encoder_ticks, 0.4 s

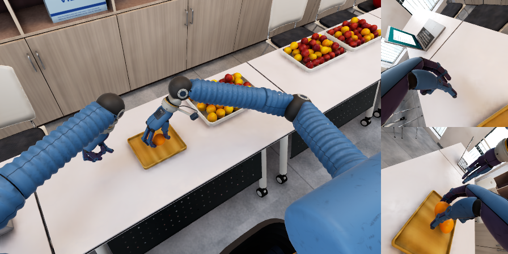R joints 78 31 -66 103 91 -72 -25, 692 17 829, -1 0 -100, 0 100 0, 51, tips 15 9 145, 24 74 142, 6 76 142, -10 36 58. L joints 109 42 -102 105 81 -106 147, 728 230 858, 0 -17 -99, -6 -98 17, 30, tips 15 -19 144, 24 -64 142, 7 -64 142, -9 -31 71. Torso joints 239. Camera 127 282 1659, 52 -37 -77, -55 -84 4
2935,2406,1296,3216,3080,1228,1765,51,15,9,145,24,74,142,6,76,142,-10,36,58,3287,2529,890,3246,2972,837,3721,30,15,-19,144,24,-64,142,7,-64,142,-9,-31,71,239

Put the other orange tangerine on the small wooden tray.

2913,2409,1287,3215,3063,1247,1752,36,16,27,146,23,63,139,6,63,138,-10,36,58,3307,2522,848,3238,3003,862,3764,30,15,-18,144,24,-65,142,7,-64,142,-8,-31,71,238
